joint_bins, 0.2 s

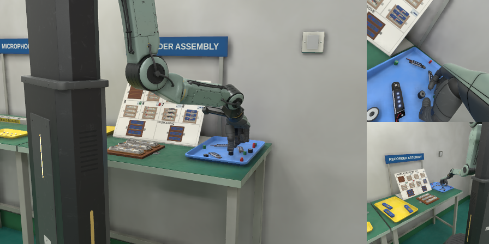R joints 5 1 80 26 -48 -42, 568 46 26, 5 2 -100, 90 43 5, 14, tips 22 33 129, 23 80 131, 8 52 90, -13 49 80. Torso joints 831. Base. Camera -462 -854 399, 64 75 -19, 76 -65 1

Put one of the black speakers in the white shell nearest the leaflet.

126 128 123 128 133 129 31 128 128 128 128 128 128 128 128 128 128 128 128 128 128 128 128
